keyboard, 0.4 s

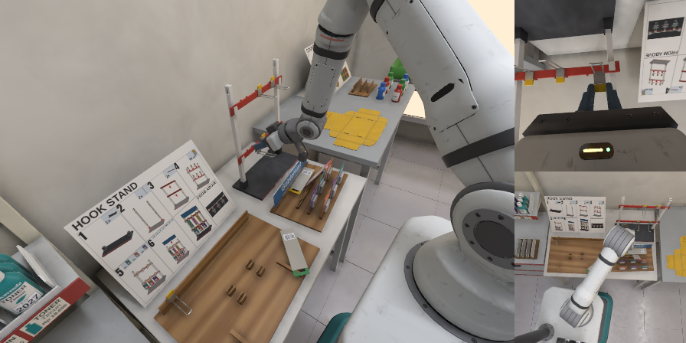R -28 469 702, -67 57 47, -57 0 -82, 21. Base. Camera 1415, -5 64 76, 100 8 0

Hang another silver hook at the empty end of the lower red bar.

> a22 f7 w33 x5
